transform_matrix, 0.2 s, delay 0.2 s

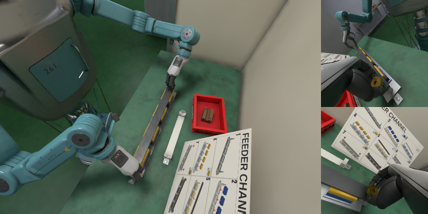R 525 -216 96, 0 1 -100, 96 -28 0, 22, tips 13 31 124, 24 68 125, 4 68 126. L 530 221 95, 0 0 -100, 14 99 0, 22, tips 18 -31 124, 21 -70 125, 3 -66 125. Base. Camera 642 -284 634, -17 53 -83, 94 35 3
right matrix: 0.278 0.960 0.001 0.525 0.960 -0.278 0.010 -0.216 0.009 -0.002 -1.000 0.096; gripper: 0.022; thumb: 0.013 0.031 0.124; index: 0.024 0.068 0.125; middle: 0.004 0.068 0.126
left matrix: -0.990 0.140 -0.001 0.530 0.140 0.990 -0.005 0.221 0.000 -0.005 -1.000 0.095; gripper: 0.022; thumb: 0.018 -0.031 0.124; index: 0.021 -0.070 0.125; middle: 0.003 -0.066 0.125
base: 0.000 0.000 0.000

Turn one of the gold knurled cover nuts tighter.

right matrix: 0.614 0.789 -0.001 0.526 0.789 -0.614 -0.001 -0.216 -0.001 0.000 -1.000 0.097; gripper: 0.007; thumb: 0.022 0.063 0.109; index: 0.021 0.046 0.117; middle: 0.005 0.054 0.120
left matrix: -0.866 0.500 -0.007 0.531 0.500 0.866 -0.003 0.218 0.005 -0.006 -1.000 0.097; gripper: 0.007; thumb: 0.019 -0.063 0.109; index: 0.020 -0.050 0.119; middle: 0.005 -0.056 0.120
